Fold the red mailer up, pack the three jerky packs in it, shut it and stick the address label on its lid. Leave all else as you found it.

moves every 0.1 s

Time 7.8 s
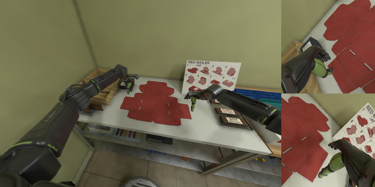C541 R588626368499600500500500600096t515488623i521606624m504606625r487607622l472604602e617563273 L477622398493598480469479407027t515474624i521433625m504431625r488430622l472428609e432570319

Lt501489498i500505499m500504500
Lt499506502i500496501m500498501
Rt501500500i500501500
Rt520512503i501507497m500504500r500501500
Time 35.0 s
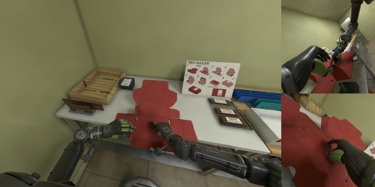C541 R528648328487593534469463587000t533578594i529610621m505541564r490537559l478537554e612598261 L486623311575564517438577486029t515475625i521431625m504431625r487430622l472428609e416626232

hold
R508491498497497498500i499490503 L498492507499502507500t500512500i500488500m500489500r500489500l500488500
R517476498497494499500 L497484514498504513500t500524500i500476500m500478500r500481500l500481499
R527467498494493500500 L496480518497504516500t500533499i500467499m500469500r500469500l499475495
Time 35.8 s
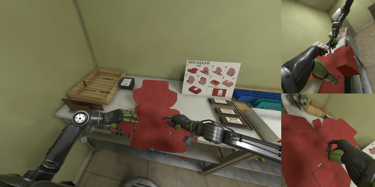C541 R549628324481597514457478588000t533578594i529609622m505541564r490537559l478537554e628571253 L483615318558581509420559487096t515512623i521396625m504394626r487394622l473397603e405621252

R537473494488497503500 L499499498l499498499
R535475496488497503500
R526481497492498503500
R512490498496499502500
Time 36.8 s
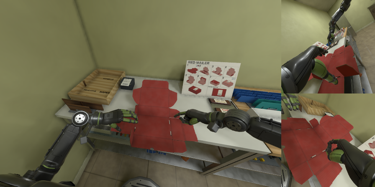C541 R562619322476597500455489589000t533578594i529610622m505541564r490537559l478537554e633557244 L483615318558581510420559487096t515512623i521396625m504394626r487394622l472396602e405621252

hold
R499498499
hold
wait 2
Rt500494508i499500500m500499504r500500501
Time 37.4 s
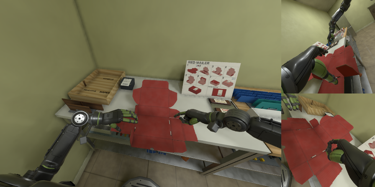C541 R562619322476597499455489589000t533578594i529610622m505541564r490537559l478537554e633557244 L483615318558581510420559487096t515512623i521396625m504394626r487394622l472396602e405621252

Rt497473524i496498502m500500524r500496511l501498504
Rt490436531i494497502m499526552r498510545l501498527
Rt487426521i494496502m499559554r497547561l497521550
Rt486440505m499557534r497565547l493560544
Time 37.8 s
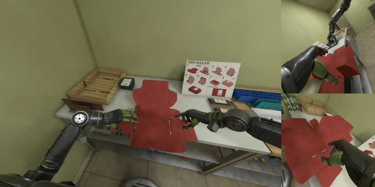C541 R562619322476597500455489589049t525522627i523607624m505564617r489547606l479536585e633557245 L483615318558581510420559487096t515512623i521396625m504394626r487394622l472396602e405621252

Rt490466496m500536509r498558516l493566519
Rm500518499r500529500l498541498
Rr500512498l499517494
Rm500506499l500507497
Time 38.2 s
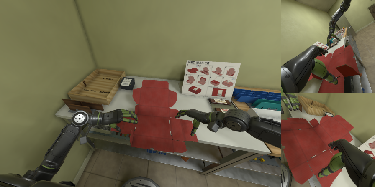C541 R562619322476597500455489589096t515488623i521606624m504605625r487605622l472600604e633557245 L483615318558581510420559487096t515512623i521396625m504394626r487394622l472396602e405621252

R500499499t500504501i500496501m500497500r500499499l500503499
R506497503496501505500t500509501i500486501m500487500r500489500l501492504 L510500504500502505500
R515494510492502513500t500509501m500487500r500488500 L524500512499504512500
R521491516489504518500t500506500i500495500m500495500r500495500l500492504 L532500517498504517500e515493558
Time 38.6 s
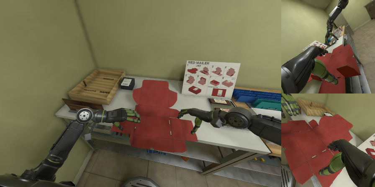C541 R565617324468594494457491590083t515496624i521593625m504595625r487596622l472597606e633557245 L488616320551585507415552489096t515512623i521396625m504394626r487394622l472396602e406620261

R523492518487505519500t500505500i500498500m500497500r500496500l500498501 L533500518498504518500e523492559
R521493517487505519500t500505500i500497500l500498501 L533500517499504518500e529489556
R518494516487506519500t500513501i500492500m500495500 L531500516499504517500
R516494515487507517500t500501500i499500500m500499500 L527507513499504517500
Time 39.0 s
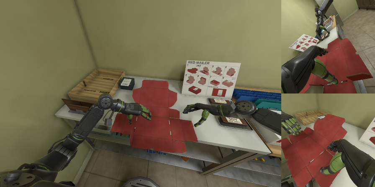C541 R573615331442579480466498594072t515504625i521589625m504592625r487593622l472594607e631561247 L500617328526596502404526493096t515512623i521396625m504394626r487393622l472396602e417616284

R515495515487507516500i500503500 L523518510499503516500
R513496516486507514500i500504500 L519526508500503514500
R511497517486507512500 L515530507500502513500
R507501517485507508500e490511519 L510530505501501509500
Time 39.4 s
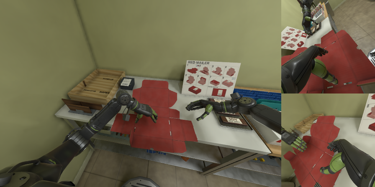C541 R578613338424559473475512596075t515502624i521592625m504592625r487592622l472594608e628565255 L508628332503600500400503497096t515512623i521396625m504394626r487393622l472396602e428613294

R502507517483509504500e489510521 L504527501
R497513517481510501500 L500524499
R495515518481510499500 L498522499
R495518519481510499500 L498517498
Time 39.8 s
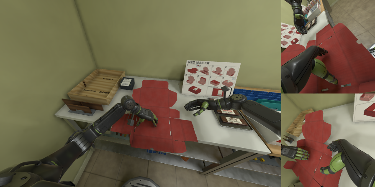C541 R578618346418548469488538592075t515502624i521592625m504592625r487592622l472594608e623568264 L510640333500600500400500498096t515512623i521396625m504394626r487393622l472396602e429615292

R495520519481511499500 L499508499500500500500
R494522518481511498500
R493523519480511498500
R493518515485508498500
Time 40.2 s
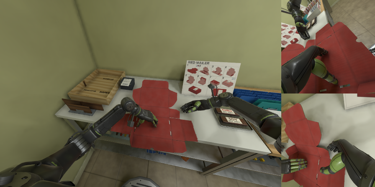C541 R576627355413540470503564577075t515502624i521592625m504592625r487592622l472594608e613571277 L510641333501600501400501498096t515512623i521396625m504394625r487393622l472396602e429616291

R496508506493504499500
R499501500
hold
Lm500499500
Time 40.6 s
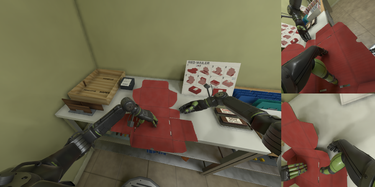C541 R575629356413539471506568573075t515502624i521592625m504592625r487592622l472594608e610571279 L510641333502600501400502498096t515513623i521396625m504394625r487393622l472396602e429616291

hold
Re499506499
Re498513499 Lm500499501
Re498513498
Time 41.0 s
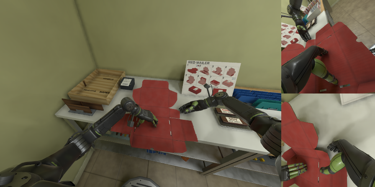C541 R575629356413539471506568573075t515502624i521592625m504592625r487592622l472594608e610574279 L510641333502600501400502498096t515512623i521396625m504394625r487393622l472396602e429616291

Re497514499
Re496515499
Re495514499 Lt500499500m499498501
Re495513500
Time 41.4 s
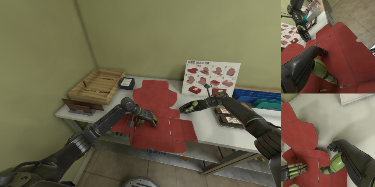C541 R575629356413539471506568573075t515502624i521592625m504592625r487592622l472594608e609580277 L510641333502600501400502498096t515512623i521396625m504394625r487393622l472396602e429616291

Re494514500
R499498499500499500500e492513501
Re491513502 Lt500501500
R499499500e490513501
